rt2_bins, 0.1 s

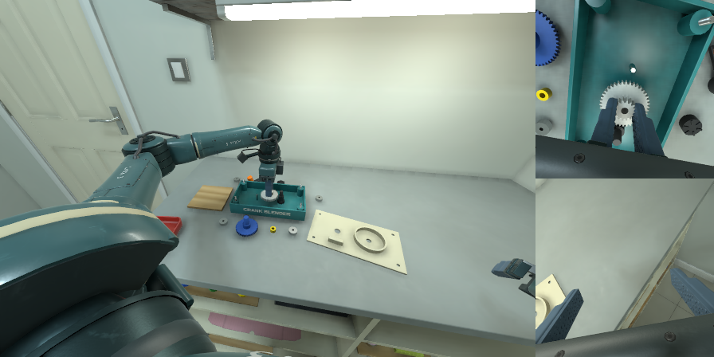R 451 -203 153, 69 -18 -70, -26 -96 -1, 110. L 492 361 62, 0 -1 -100, 87 49 0, 21. Base. Head 39 34. Camera 99 55 445, 65 52 -56, 62 -78 0

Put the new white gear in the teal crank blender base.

0 128 128 128 128 128 128 0 128 128 126 128 128 128 254 128 128 128 128 128
